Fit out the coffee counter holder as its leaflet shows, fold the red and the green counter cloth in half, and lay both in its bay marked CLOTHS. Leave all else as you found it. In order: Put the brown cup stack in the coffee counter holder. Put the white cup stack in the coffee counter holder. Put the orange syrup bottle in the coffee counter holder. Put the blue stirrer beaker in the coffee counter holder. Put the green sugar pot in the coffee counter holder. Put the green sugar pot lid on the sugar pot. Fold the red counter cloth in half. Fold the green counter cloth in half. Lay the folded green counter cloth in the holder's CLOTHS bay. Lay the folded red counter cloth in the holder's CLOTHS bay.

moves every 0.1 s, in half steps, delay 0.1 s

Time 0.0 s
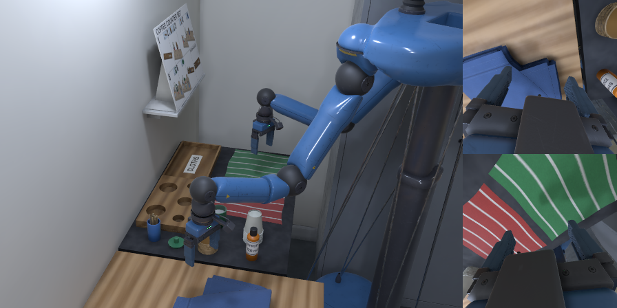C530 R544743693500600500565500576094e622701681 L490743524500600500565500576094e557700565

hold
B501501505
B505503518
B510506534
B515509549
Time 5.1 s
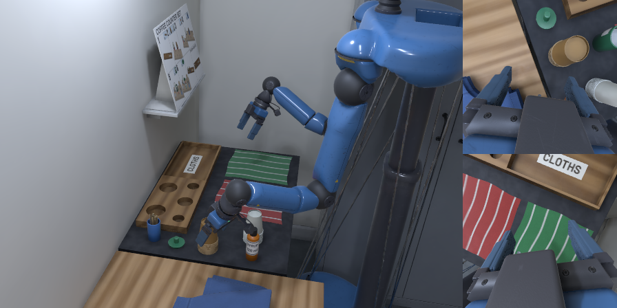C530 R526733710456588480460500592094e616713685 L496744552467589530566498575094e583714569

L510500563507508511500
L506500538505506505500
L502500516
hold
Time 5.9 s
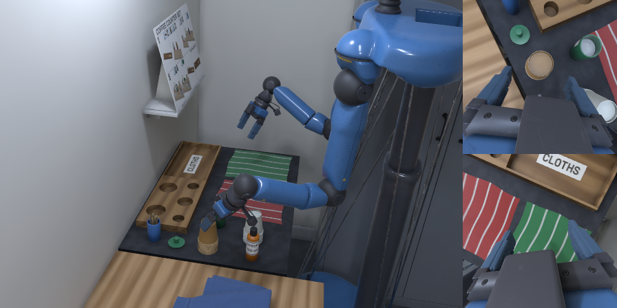C530 R526733710456588481459500591094e616713685 L498744567463585537570500571094e592715573

L492526508
L483546515
L476558521
L475558523
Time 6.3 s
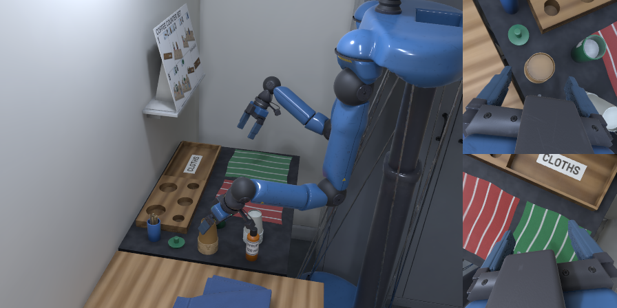C530 R526733711456588481459500591094e616713685 L496750569463585537570500571094e592715573

L479548522500498500470
L485532514
L492520508500500500500
L495514505
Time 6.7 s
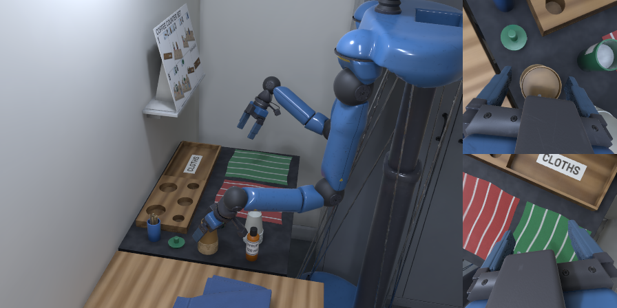C530 R526733711456588481459500591094e616713685 L491761573463585537570500572089e590715573

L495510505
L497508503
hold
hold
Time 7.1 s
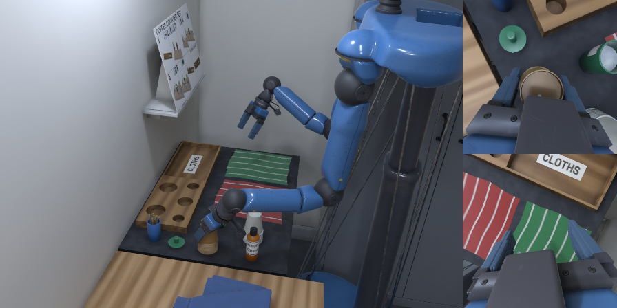C530 R527733710456588481459500591094e616713685 L490762574463585537570500571066e589715573

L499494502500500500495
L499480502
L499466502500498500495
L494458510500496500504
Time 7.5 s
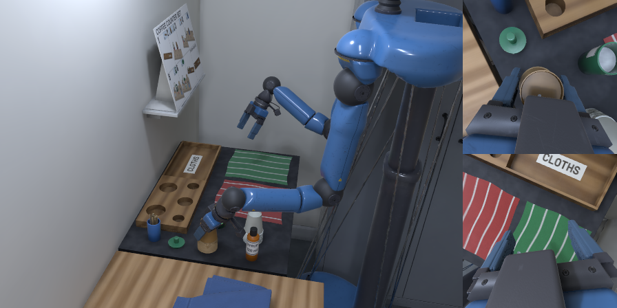C530 R526734711456588481459500591094e616714685 L490761575463585537570500571066e589715573

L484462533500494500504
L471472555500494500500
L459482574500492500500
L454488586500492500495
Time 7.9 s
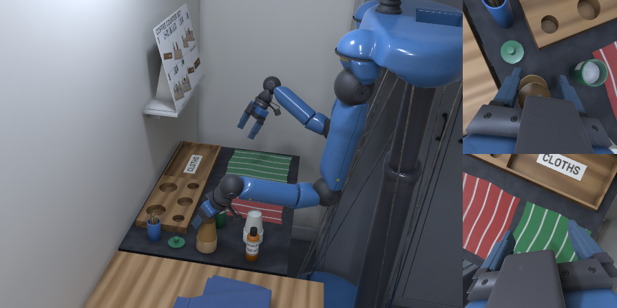C530 R527733710456588481459500591094e616713685 L486753581461585535567500574060e587715573

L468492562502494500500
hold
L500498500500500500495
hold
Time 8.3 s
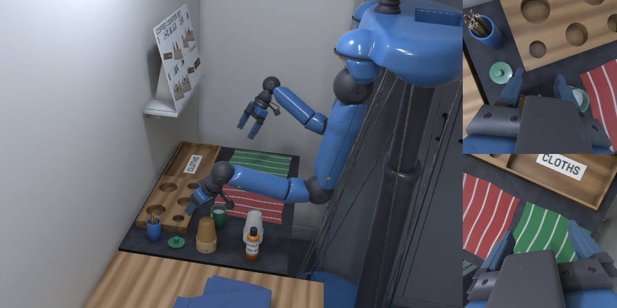C530 R526734711456588481459500591094e616713685 L479751594460585533564500577055e582714575

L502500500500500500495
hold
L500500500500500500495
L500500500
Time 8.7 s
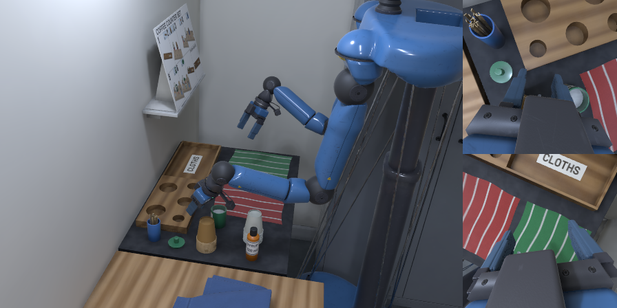C530 R526733711456588481459500591094e616713685 L480751594460586533564500577041e582714575

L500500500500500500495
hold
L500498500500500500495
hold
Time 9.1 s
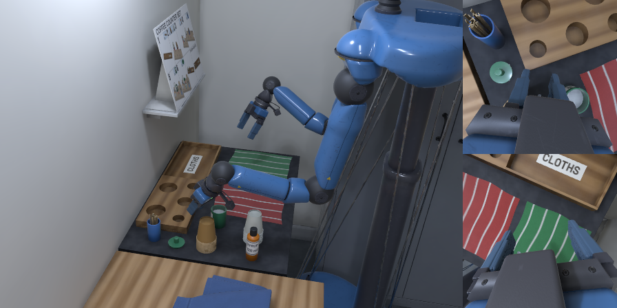C530 R526733711456588481459500591094e616713685 L480751594460586533564500577036e582714575

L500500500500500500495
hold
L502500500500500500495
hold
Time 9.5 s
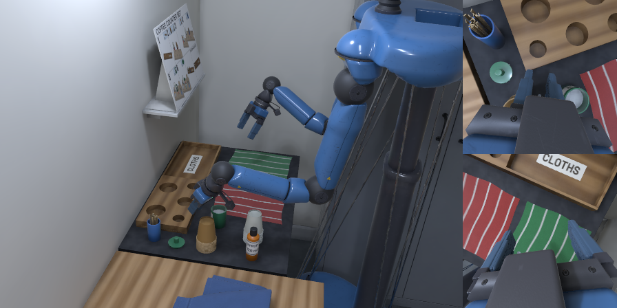C530 R526733711456588481459500591094e616713685 L480751594460586533564500577026e582714575

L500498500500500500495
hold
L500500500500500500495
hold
